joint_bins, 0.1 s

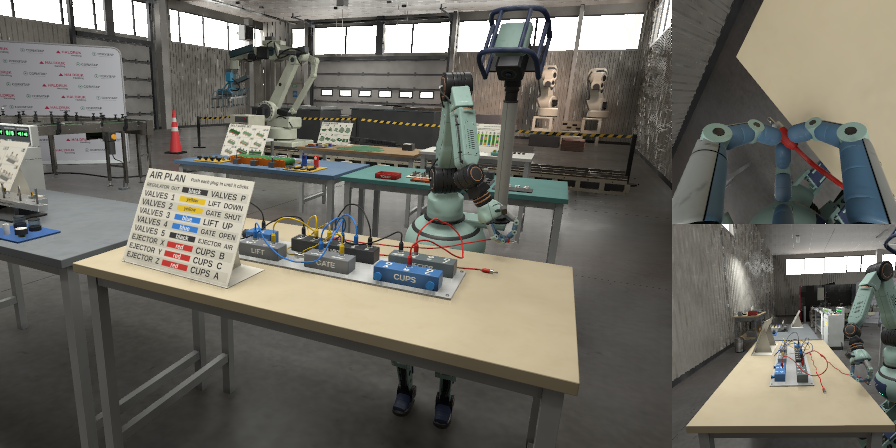R joints -25 6 139 64 33 48, 232 275 63, -10 57 -82, 14 -81 -58, 11, tips 0 -12 131, 13 6 132, -13 6 133. Torso joints 218. Base. Camera 1881 385 510, -88 -40 -25, -42 91 3

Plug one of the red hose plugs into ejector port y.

126 115 123 109 136 154 0 128 128 128 128 128 128 128 128 128 128 128 128 128
